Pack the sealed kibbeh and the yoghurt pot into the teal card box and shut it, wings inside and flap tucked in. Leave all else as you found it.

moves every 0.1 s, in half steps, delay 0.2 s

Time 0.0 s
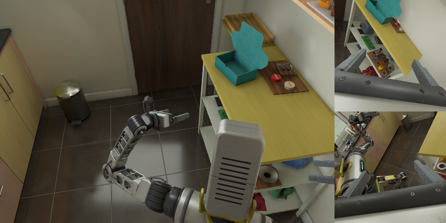C546 R617701367419543539556542571110e660734301 L504703440571536560570460441110e433747398

hold
L504502484494506502500
L508502461486514502500
L511502443480518503500
L513502434478522504500
L514504432476524504500
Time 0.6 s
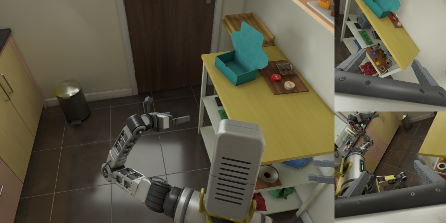C546 R617701367419543539556542571110e660734301 L506703433575542550566455439110e432744398

L514504432476524502500
L514502432476524502500
L512502430476524504500
L511502433478522504500
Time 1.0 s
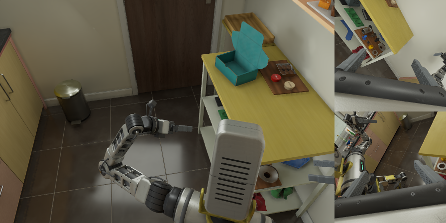C546 R617701367419543539556542571110e660734301 L509704418581551528556446437110e430739399

L510502437480520503500
L509502456484516502500
L503500482
hold
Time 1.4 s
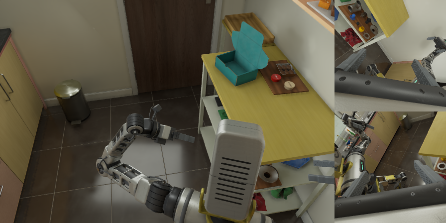C546 R617701367419543539556542571110e660734301 L511704405582556508549438438110e429735399

L500500500
hold
R500494500 L500494500e503498503
R500480500e500480500 L501480502e503484503
R500464500e500464500 L501466502e502468501
